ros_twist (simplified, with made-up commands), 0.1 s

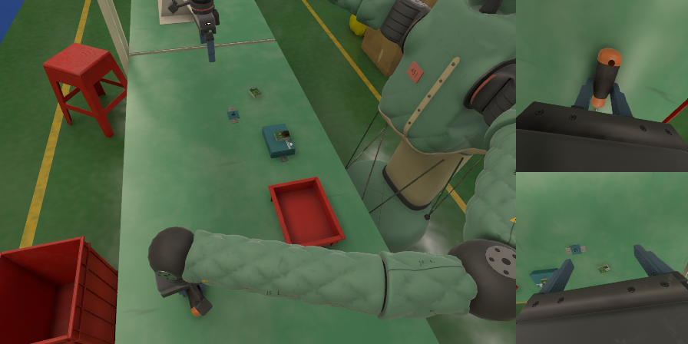R 762 -352 202, 0 0 -100, 0 -100 0, 110. L 978 328 18, 0 0 -100, 100 4 0, 31. Camera 918 559 718, -22 -57 -79, -94 33 2

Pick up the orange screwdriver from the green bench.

right_twist: {linear: {x: 0.002, y: 0.005, z: -0.001}, angular: {x: 0.01, y: 0.02, z: -0.04}}
right_gripper: {position: 0.110}
left_twist: {linear: {x: 0.002, y: 0.002, z: 0.122}, angular: {x: 0.05, y: 0.02, z: -0.13}}
left_gripper: {position: 0.022}
